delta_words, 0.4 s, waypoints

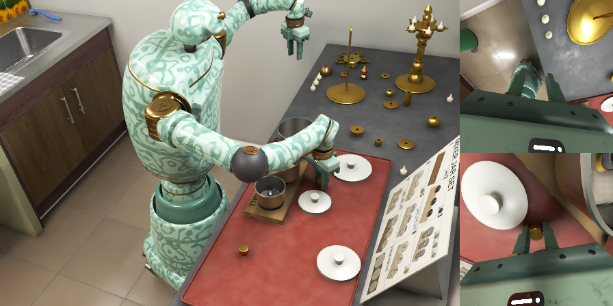R 194 1044 1089, 0 100 0, -52 0 86, 25. L 172 884 1642, 0 100 0, 56 0 -83, 40. Base. Camera 1061, -6 63 77, 100 9 0

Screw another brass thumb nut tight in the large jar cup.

R right 15 up 37 away 20 ccw 8 close 24 L right 0 B500500500
